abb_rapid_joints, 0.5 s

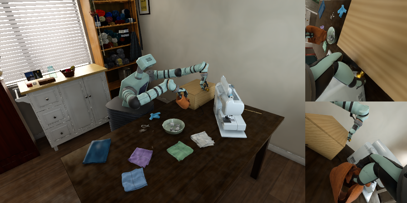R joints 106 79 -62 110 109 -61 33, 600 -132 216, 15 15 -98, 69 69 21, 6, tips 10 31 103, 17 49 104, 4 51 105. L joints 107 42 -43 46 124 -120 -59, 736 193 176, 48 21 -85, 40 81 42, 22, tips 13 -15 104, 12 -64 105, 5 -37 62. Torso joints 78. Base. Camera 891 -1321 845, -38 80 -47, 92 39 -8
T_ROB_R: MoveAbsJ [106.5,79.0,-61.9,110.3,109.2,-60.7,32.6], vmax, fine, tool0;
T_ROB_R: g_MoveTo 6.2;
T_ROB_R: Set_thumb [9.6,31.3,103.1];
T_ROB_R: Set_index [17.1,49.2,104.5];
T_ROB_R: Set_middle [4.2,51.0,105.4];
T_ROB_L: MoveAbsJ [107.3,42.5,-42.9,45.9,124.2,-120.0,-59.2], vmax, fine, tool0;
T_ROB_L: g_MoveTo 22.3;
T_ROB_L: Set_thumb [12.9,-15.3,104.4];
T_ROB_L: Set_index [12.5,-64.0,105.2];
T_ROB_L: Set_middle [5.0,-36.6,62.3];
Set_torso [78.4];
Set_base [0.0,0.0,0.0];

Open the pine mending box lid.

T_ROB_R: MoveAbsJ [106.5,79.0,-61.9,110.3,109.2,-60.8,32.7], vmax, fine, tool0;
T_ROB_R: g_MoveTo 0.0;
T_ROB_R: Set_thumb [13.8,44.0,98.3];
T_ROB_R: Set_index [17.1,42.2,102.3];
T_ROB_R: Set_middle [4.1,45.3,103.0];
T_ROB_L: MoveAbsJ [108.6,39.9,-43.3,39.4,123.0,-120.3,-61.7], vmax, fine, tool0;
T_ROB_L: g_MoveTo 22.1;
T_ROB_L: Set_thumb [12.8,-15.3,104.3];
T_ROB_L: Set_index [12.8,-64.0,105.3];
T_ROB_L: Set_middle [4.9,-36.4,62.6];
Set_base [0.1,0.1,0.0];
